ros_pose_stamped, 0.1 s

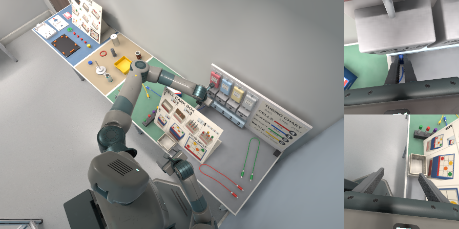R 251 183 962, -11 62 -77, 97 23 5, 104. L 656 358 913, 33 10 -94, 27 -96 -1, 13. Camera 189 -171 2148, 17 42 -89, 85 -51 -8
right_pose: {position: {x: 0.2510, y: 0.1834, z: 0.9625}, orientation: {x: -0.579, y: -0.743, z: -0.227, w: 0.248}}
right_gripper: {position: 0.1043}
left_pose: {position: {x: 0.6563, y: 0.3578, z: 0.9129}, orientation: {x: -0.976, y: -0.132, z: -0.172, w: 0.026}}
left_gripper: {position: 0.0125}

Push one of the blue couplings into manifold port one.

right_pose: {position: {x: 0.2503, y: 0.1829, z: 0.9626}, orientation: {x: -0.579, y: -0.743, z: -0.227, w: 0.248}}
left_pose: {position: {x: 0.6553, y: 0.3555, z: 0.9136}, orientation: {x: -0.976, y: -0.132, z: -0.171, w: 0.026}}
left_gripper: {position: 0.0315}
